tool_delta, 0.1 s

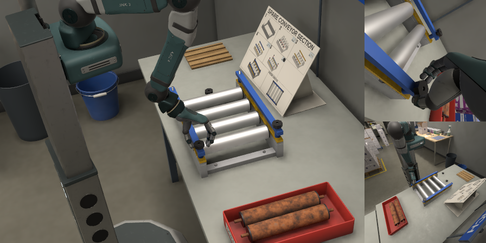R -72 1085 1300, 3 95 -32, 99 0 12, 38, tips 15 21 124, 24 73 125, 7 74 125. Base. Camera 1220, -7 60 79, 99 12 0

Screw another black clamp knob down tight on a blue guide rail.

R500500500500500500493t500507499i500497500m500496499 B500500500
